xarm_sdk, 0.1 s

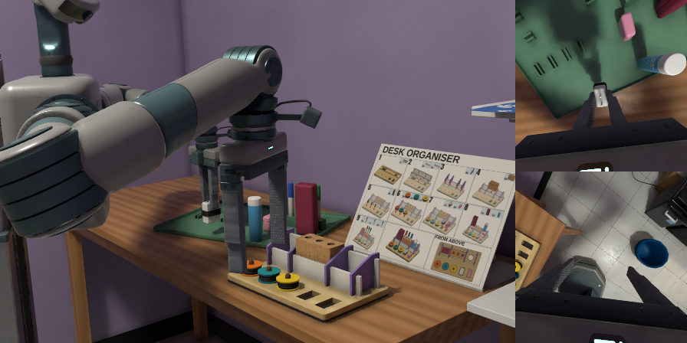R 349 -480 972, 0 0 -100, -63 -78 0, 128. L 405 422 819, 0 1 -100, 45 -89 -1, 26. Base. Camera 158 -1353 1269, 21 96 -20, 97 -22 -4
right.set_servo_cartesian([348.6, -479.6, 972.0, -180.0, -0.2, -38.9])
right.set_gripper_position(850)
left.set_servo_cartesian([404.8, 422.1, 819.0, -179.6, -0.4, 26.9])
left.set_gripper_position(173)
base.move(0.0, 0.0, 0.0)

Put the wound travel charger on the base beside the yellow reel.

right.set_servo_cartesian([348.9, -479.9, 971.8, -179.9, -0.2, -38.9])
left.set_servo_cartesian([420.5, 354.0, 843.3, -178.8, -0.7, 26.9])
left.set_gripper_position(96)
base.move(-0.1, -0.1, 0.0)
